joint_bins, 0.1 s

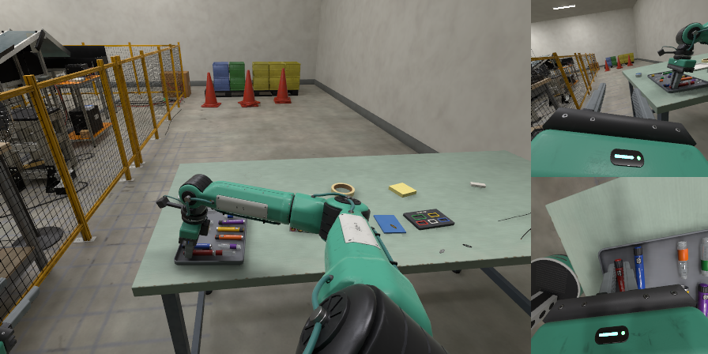R joints 34 69 -33 90 -105 81 -16, 580 -547 26, 19 9 -98, 46 -89 1, 15. L joints 39 -4 -38 76 87 -29 -80, 694 -206 155, 40 -91 9, -85 -40 -34, 50. Torso joints 628. Camera 97 -85 598, 40 -79 -46, -89 -46 0

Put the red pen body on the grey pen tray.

128 128 128 128 127 127 128 0 128 128 128 128 128 128 128 116 128
